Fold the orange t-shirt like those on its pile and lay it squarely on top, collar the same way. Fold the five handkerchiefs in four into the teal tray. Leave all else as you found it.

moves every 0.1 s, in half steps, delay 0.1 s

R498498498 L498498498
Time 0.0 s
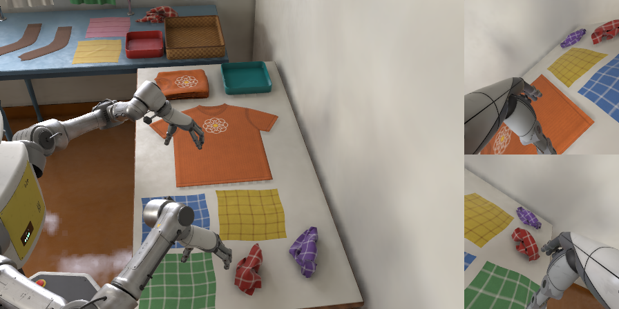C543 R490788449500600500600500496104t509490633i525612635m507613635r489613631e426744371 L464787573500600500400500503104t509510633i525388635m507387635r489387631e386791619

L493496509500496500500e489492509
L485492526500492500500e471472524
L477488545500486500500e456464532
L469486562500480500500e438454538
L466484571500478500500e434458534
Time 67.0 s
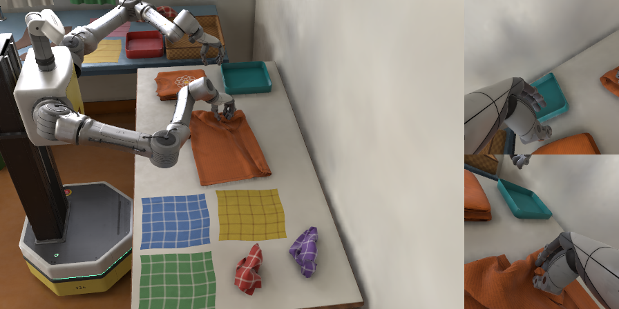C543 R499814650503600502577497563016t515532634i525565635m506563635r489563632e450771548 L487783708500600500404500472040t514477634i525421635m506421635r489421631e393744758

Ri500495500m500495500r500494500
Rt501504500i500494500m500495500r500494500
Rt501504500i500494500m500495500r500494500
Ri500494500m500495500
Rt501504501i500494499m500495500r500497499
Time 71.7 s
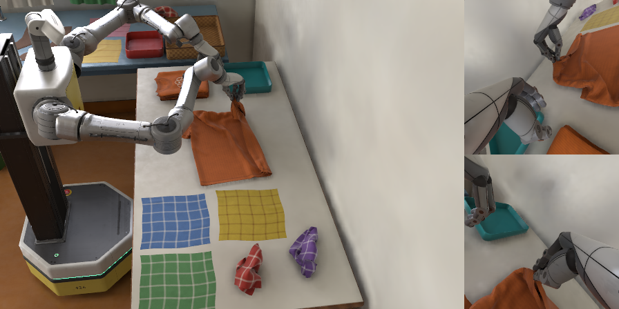C543 R513789653512599508585485551000t517539635i525553635m508554637r489551631e452759555 L483791694500600500409500542040t514477634i525421635m507421635r489421631e391748760

R533474504505508493500t507548472e502486520 L494508481500526500500
R529478505503506494500t507548472 L494508483500524500500
R523484503503506494500t507548472 L494504485500520500500
R514488500t507548472 L495502491500512500500
Rt507548472 L497500494
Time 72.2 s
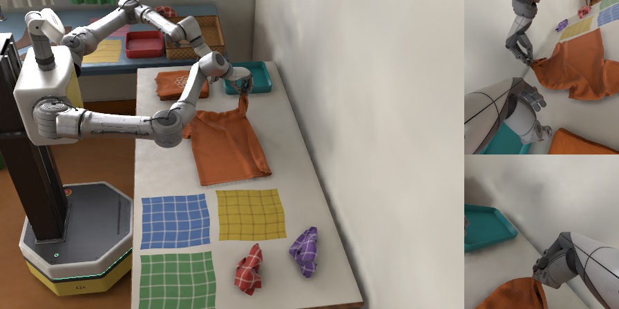C543 R521784654517598509587480546000t517540635i525553635m508554637r489551631e453757558 L482793691500600500419500559040t514477634i525421635m507421635r489421631e392748759

Rt507548472
Rt507548472
Rt507548472
Rt507548472
Rt507548472 L497498494500502500500t500498500i500502500m500502500r500502500
Rt507548472 L498498482500508500500t501495500i500505500m500505500r500505500
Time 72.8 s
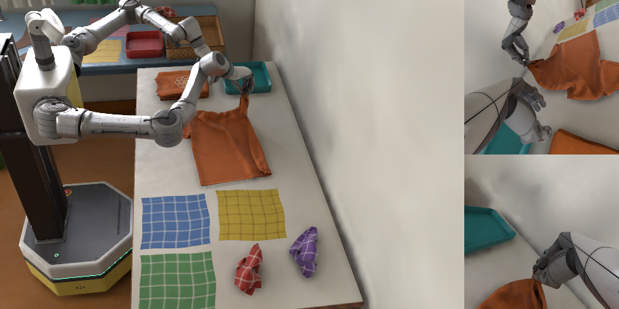C543 R522783654518598510587479545000t517540635i525553635m508554637r489551631e453757558 L482793690500600500421500561039t514477634i525422635m506422635r489421631e392749759

R500498498t507548472 L496500466500514500500
Rt507548472 L496504454500520500500t501496500i500505500m500505500r500505500
Rt507548472 L495508446500526500500t500495499m500502499
Rt507548472 L495512446498526498500t500501500i499500500m500501500r500500501
Rt507548472 L496516450498526498500t500499500i500501500m500501500r500501500
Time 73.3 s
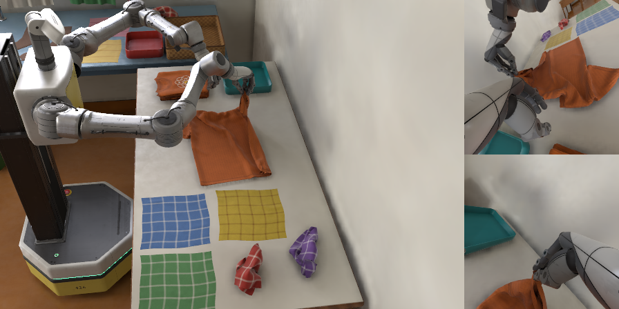C543 R522783654518598510587479545000t517540635i525553635m508554637r489551631e453757558 L481795678500600499434501575026t515470634i525428635m506428635r489427631e399751755

Rt507548472e501502506 L497520456500526500500t501489497i499507498m500503499e529512476
Rt507548472 L497522460500526500500t500501500i501500500m500500501
R498498496t507548472 L496524464498526500500t500499500i500501500m500501500
Rt507548472 L496526468498526498500t499505502i500497501m500499501
Rt507548472 L497528472500524498500
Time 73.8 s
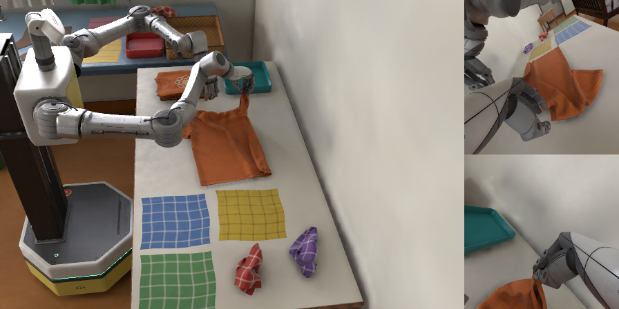C543 R522783654518598510587479545000t517540635i525553635m508554637r489551631e453757558 L481802669500600498453501588024t515469633i525429635m506429635r489428631e404754751

Rt507548472 L499532476500520500500
Rt507548472 L500540480498516500500
Rt507548472 L498544482498512500500
Rt507548472 L499540488498508498500
Rt507548472 L499528492500506498500
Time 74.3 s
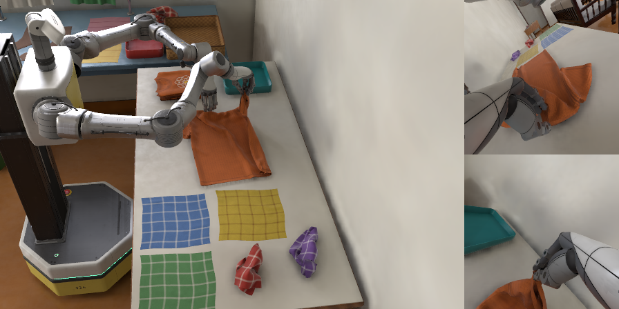C543 R522783654518598510587479545000t517540635i525553635m508554637r489551631e453757558 L481813663500600497469503595025t515470634i524429635m506429636r489428631e409763746

Rt507548472 L498512496
Rt507548472 L498502498
Rt507548472
Rt507548472
Rt507548472
Rt507548472 L498500498
Rt507548472 L498502498
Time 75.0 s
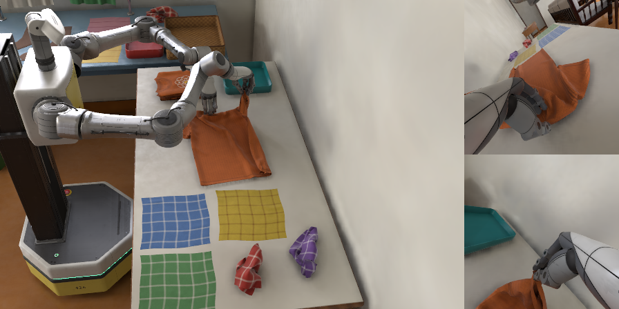C543 R522783654518598510587479545000t517540635i525553635m508554637r489551631e453757558 L481815663501600497470503595025t515470634i524429635m506429636r489428631e409764746

Rt507548472 L498502498
Rt507548472 L498502498
Rt507548472
Rt507548472
Rt507548472 L498500498
Rt507548472 L498502498
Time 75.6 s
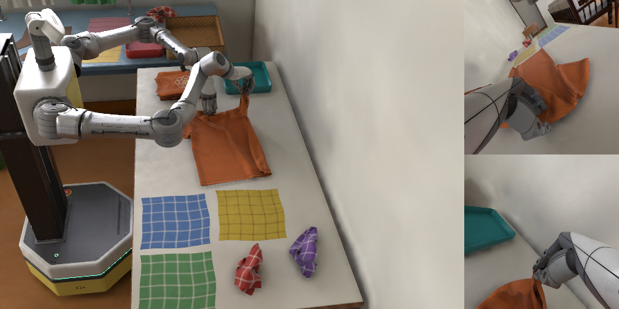C543 R522783654518598510587479545000t517540635i525553635m508554637r489551631e453757558 L481816663501600497470503595025t515470634i524429635m506429636r489428631e409765746

Rt507548472
Rt507548472
Rt507548472
Rt507548472
Rt507548472
Rt507548472 Li501499501
Rt507548472 Lt501497500i501501500m500503500r500502500
Rt507548472 Lt501494500i500505500m500505500r500505500
Rt507548472 Li500506500m500506500
Rt507548472 Lt501495500i500505500m500506500r500505500
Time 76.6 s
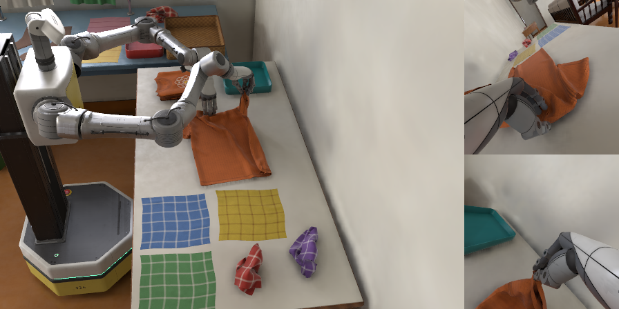C543 R522783654518598510587479545000t517540635i525553635m508554637r489551631e453757558 L481817663501600497470503595021t516467634i525430635m506431636r489430631e409765746

Rt507548472 Lt501496500i500506500m500506500r500505500
Rt507548472 Lt501496500i500506500m500506500r500505500
Rt507548472 L500500498t501496500i500506500m500506500r500505500
Rt507548472 Lt501496500i500506500m500506500r500505500
Rt507548472 L498502496t501496500i500506499m500506499r500505500
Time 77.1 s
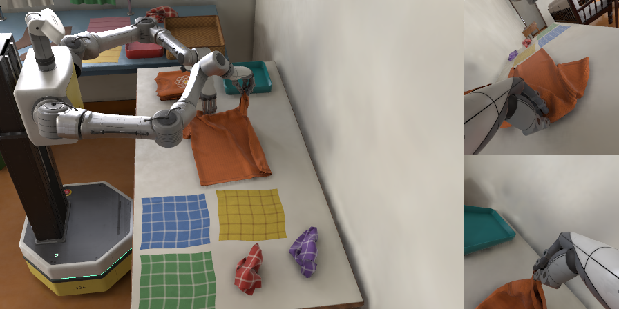C543 R522783654518598510587479545000t517540635i525553635m508554637r489551631e453757558 L481817663501600497470503595003t517460634i525440636m506441636r489439631e409765745

Rt507548472 Lt501496500i500507499m500506499r500505500
Rt507548472 L498502498t501496500i500506499m500505500r500505500
Rt507548472 Lt501495500r500505500
Rt507548472 Lt501494500r500505500
Rt507548472 L498502498t501493499i499503499
